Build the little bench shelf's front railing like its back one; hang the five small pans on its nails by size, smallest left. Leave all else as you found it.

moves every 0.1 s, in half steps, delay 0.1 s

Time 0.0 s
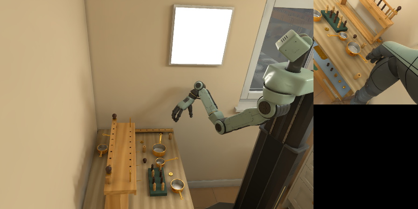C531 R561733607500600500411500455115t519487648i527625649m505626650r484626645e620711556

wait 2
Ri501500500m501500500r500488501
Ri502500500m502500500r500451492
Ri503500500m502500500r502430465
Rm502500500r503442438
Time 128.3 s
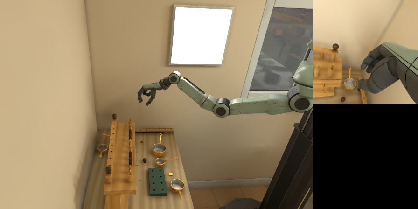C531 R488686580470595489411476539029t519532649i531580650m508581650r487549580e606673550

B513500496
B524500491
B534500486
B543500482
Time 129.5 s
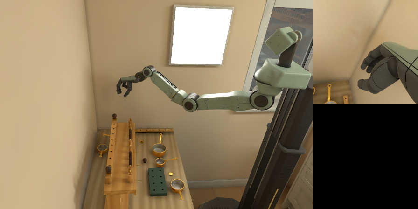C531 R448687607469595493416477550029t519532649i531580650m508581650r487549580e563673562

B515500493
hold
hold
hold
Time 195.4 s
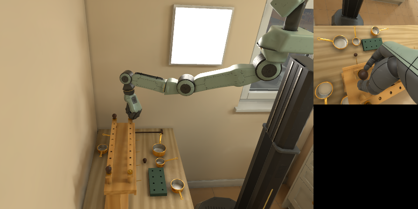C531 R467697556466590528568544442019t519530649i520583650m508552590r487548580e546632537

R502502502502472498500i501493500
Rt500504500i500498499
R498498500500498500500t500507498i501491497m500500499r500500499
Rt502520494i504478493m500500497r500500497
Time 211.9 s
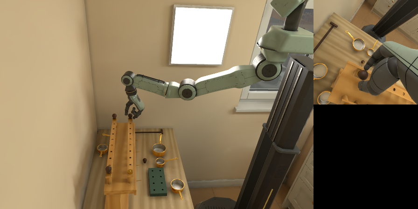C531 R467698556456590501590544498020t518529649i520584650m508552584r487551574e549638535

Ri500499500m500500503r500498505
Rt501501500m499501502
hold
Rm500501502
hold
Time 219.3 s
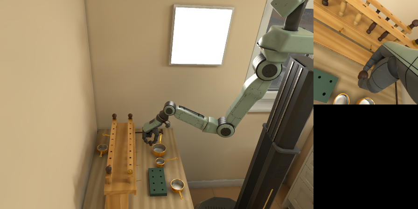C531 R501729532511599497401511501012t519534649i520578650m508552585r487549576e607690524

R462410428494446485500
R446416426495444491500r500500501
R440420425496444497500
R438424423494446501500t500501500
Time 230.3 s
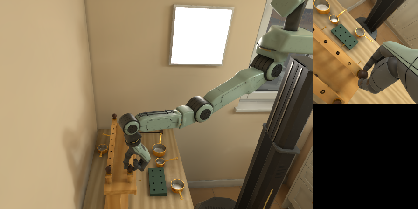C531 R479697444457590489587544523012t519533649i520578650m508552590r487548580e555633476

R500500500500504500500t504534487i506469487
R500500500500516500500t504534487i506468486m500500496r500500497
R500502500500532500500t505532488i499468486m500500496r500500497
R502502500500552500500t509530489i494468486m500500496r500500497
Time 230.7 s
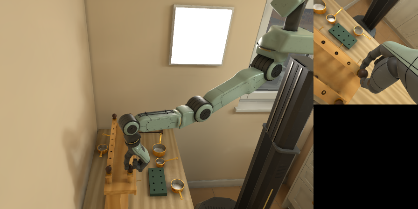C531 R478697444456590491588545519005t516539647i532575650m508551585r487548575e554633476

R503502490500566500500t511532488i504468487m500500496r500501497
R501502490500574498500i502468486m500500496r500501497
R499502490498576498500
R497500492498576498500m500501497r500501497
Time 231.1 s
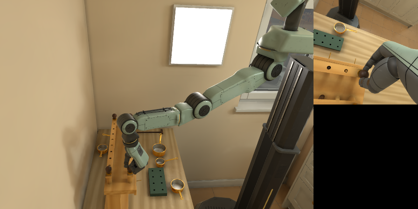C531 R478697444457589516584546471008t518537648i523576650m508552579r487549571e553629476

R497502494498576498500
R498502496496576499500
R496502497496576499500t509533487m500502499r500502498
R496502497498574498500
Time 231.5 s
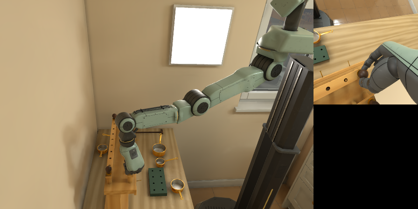C531 R478697444473589536553545428008t518537648i526576650m508553577r487550568e551625477

R496502497498574498500
R496502497498576500500t511533487
R494502499498574500500
R494502499496574501500
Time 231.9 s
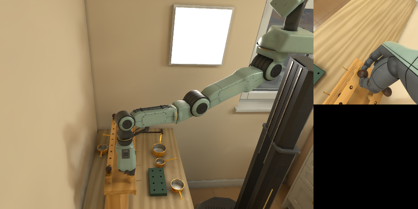C531 R477697444496589545506545411009t518537648i526576650m508554576r487552567e551627479

R496502501496574501500
R496502501498574500500t511533487
R496502501498574500500
R496502501498574500500
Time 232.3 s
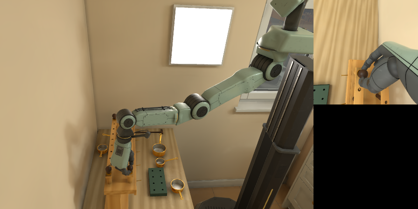C531 R477697444521589539457545422009t519537648i526576650m508554576r487552567e552633481

R498502502498572502500
R498502502498572502500t512533487
R498502502498574502500
R498502502498574502500
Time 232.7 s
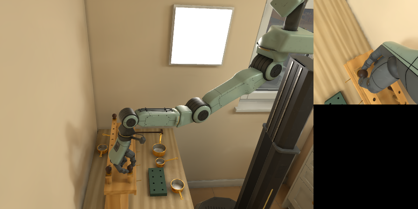C531 R477697445537590524425544451009t520537648i526576650m508554576r487552567e555639483

R500502502500574502500
R500502502500574502500
R500502502500574502500
R500502500500574502500
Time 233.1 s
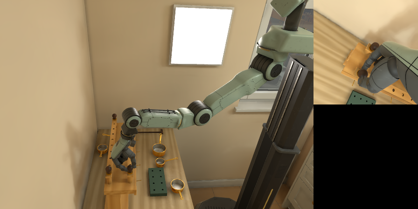C531 R477697446544590497411545506009t522537648i526576650m508554576r487552567e557643483

R502502500502574502500
R502502500502574502500t512533487
R502502500502572502500
R502502500502572502500
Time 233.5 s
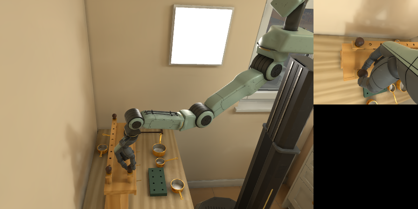C531 R478698446536589473428545553009t522537648i526576650m508554576r487552567e559646483

R502502500502572502500
R502502500502572502500
R502502498502572502500
R502502498502572500500
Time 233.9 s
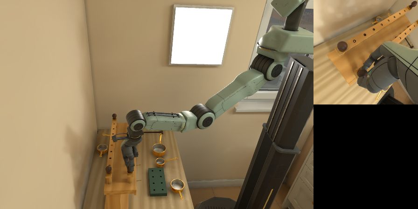C531 R479698446519589459461545581009t523537648i526576650m508554576r487552567e560647481

R502502498502572500500
R502502498504570499500
R500502498504568499500
R500502498502568500500
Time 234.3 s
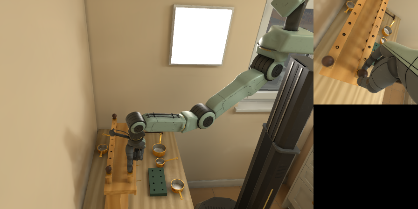C531 R479698445495589456509545589009t524537648i526576650m508554576r487552567e560645480

R500502498502570498500
R500502498502570498500
R500502498502566498500t508525491i500472489
R500502500502554498500t503509498i499491498
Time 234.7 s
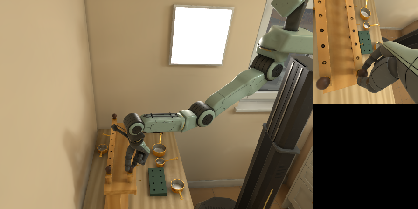C531 R479698444471589466557545569009t524537648i526576650m508554576r487552567e558641478

R498502502502540498500t499500500i501500500
R498502502500520498500t499499500i501500500
R499502504500506498500i501500500
Rt501500500i500501500
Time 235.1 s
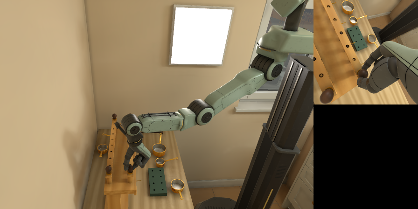C531 R479698444464590474572545553013t523534649i525578651m508554576r487552567e557638477

Rt501499500i500503500
Rt502497499i501504499
Ri500502500
R500498500500496500500
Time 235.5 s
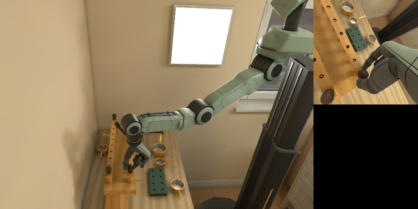C531 R479698445464590475573544552017t524532648i526581650m508554576r487552567e556637477

R498498502500484500500t498498500i498500500m500499504r500498504
R498498502500468500500t496499501i496501500m500500507r500497507
R497498504500450500500m500500507r500497509
R497498504500436500500i497501500m500500507r500498507
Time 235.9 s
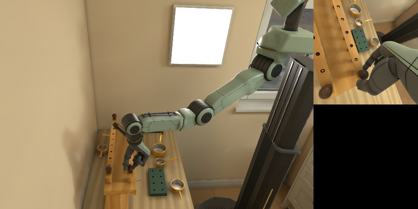C531 R478697445469590468562544565019t522529648i523582650m508554581r487549572e557638477

R497500504500432500500t499500500m500499506r500499505
R495500505500432500500t499500500m500499505r500500503
R492500503502432502500t499500500i499500500m500500502
R494500503502432502500m500500501
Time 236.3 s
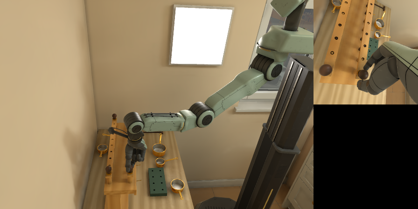C531 R478697445487590458527544585019t520530649i521583650m508553588r487548579e559642479

R494500501500430500500
R494500501500430500500
R494500499500430500500
R494500497500428500500
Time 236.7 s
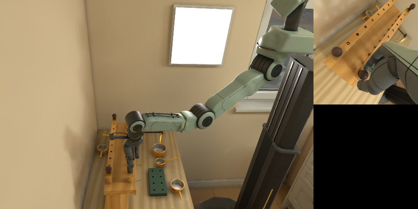C531 R478697445513590458474544586019t520529649i520583650m508553589r487548579e560645480

R492500497500428500500
R494500497500428500500
R495500495498428502500
R495500495498428502500
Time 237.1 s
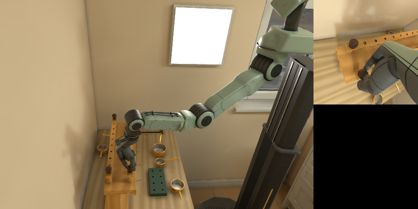C531 R477697445533590472432544559019t520529649i520583650m508553589r487548579e559646482

R497500494500426500500
R497498494500426500500
R497500494500426500500
R499500492500426500500
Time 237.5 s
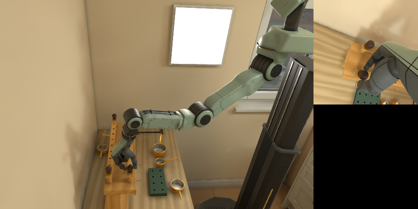C531 R477697445543590494411544513019t520529649i520583650m508553589r487548579e558645483

R501500492500426500500
R501498494498428500500
R501500494498428500500
R503500494500426500500
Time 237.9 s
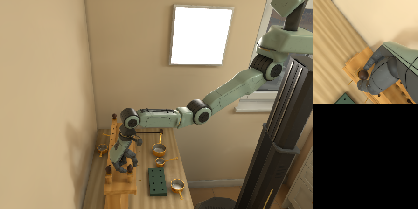C531 R477697444540590518418544463019t520529649i520583650m508553589r487548579e556641483

R503498494500426500500
R505500495500426500500
R505500495500428500500
R508500497500428500500
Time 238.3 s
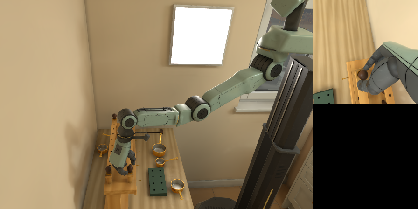C531 R477698444524590537451544425019t520529649i520583650m508553589r487548579e553636482

R506498497498426500500
R508500497500426500500
R508500499500426500500
R508500501500426498500
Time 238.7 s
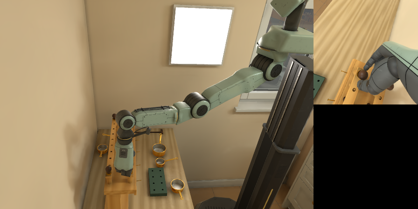C531 R477697443499590544499544410019t520529649i520583650m508553589r487548579e552630480

R506500503500426498500
R506498503500426500500
R508498503500426500500
R507498505500424500500
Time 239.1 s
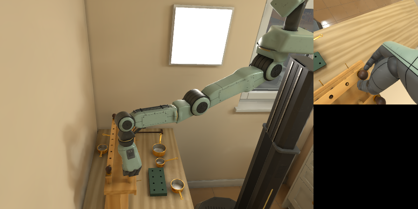C531 R478698443479590539543544421019t520529649i520583650m508553589r487548579e550626478

R507498505502424500500
R507500505502424500500
R505500507502424500500
R505500507500426500500
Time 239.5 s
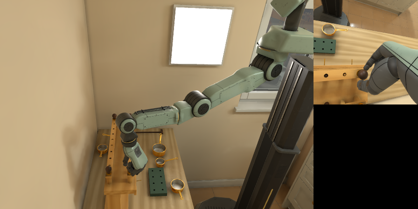C531 R478697444459590517582544464019t520529649i520583650m508553589r487548579e552627477

R503502508500426500500
R501500508502430500500t500502500i500496500
R501500506502444500500t500505500i501494500
R501500504502462500500i501493500
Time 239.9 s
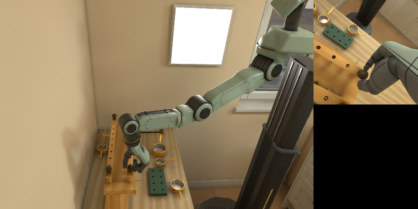C531 R479697444456590494589544512017t520531649i520581650m508553589r487548579e554632477

R500500502502482500500t499504500i500496500
Rt499500500
Rt501513496i502484495m500500499r500500499
R500500500t503526491i505472489m500500496r500500496
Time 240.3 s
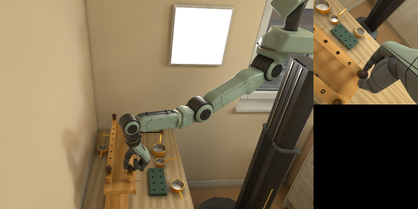C531 R479697444457590489587544523013t520534649i520578651m508553589r487548579e555634476

Rt504534487i507465485
Rt503532488m500500496r500500496
Rt503532488m500500496r500500497
Rm500500496r500500497
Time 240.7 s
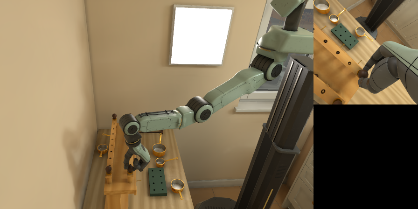C531 R479698444457590489587544523009t520536648i521576650m508553585r487548575e555634477

Rm500500496r500501497
R500496502
Ri506465485m500500496r500501497
hold
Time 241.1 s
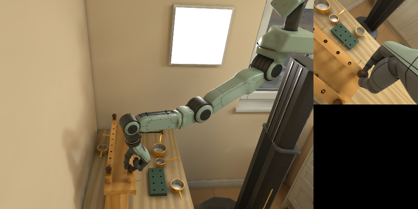C531 R479698444457590489587545523009t520536648i521576650m509553580r487549571e555634477

Rm500501497r500501497
hold
R500498502500510498500
R502500500500524500500t506531488i503465484r500501499
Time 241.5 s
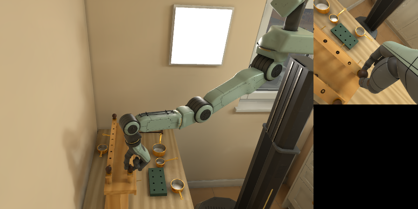C531 R479698444457590489587544522009t518537648i524576651m509554576r487550568e555634477

R502500498500544500500
R501500494500562500500
R499500494500572498500
R499500494500574498500
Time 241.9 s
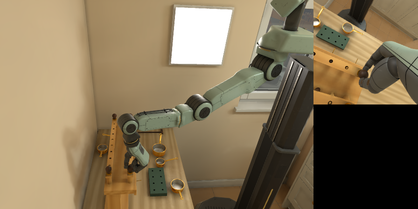C531 R478698444455589506588545488009t518536648i522576650m509554576r487551567e554631477

R497500494500574498500t507532488i505466485
R497500494500576498500
R495500495498576500500
R496500497498576500500
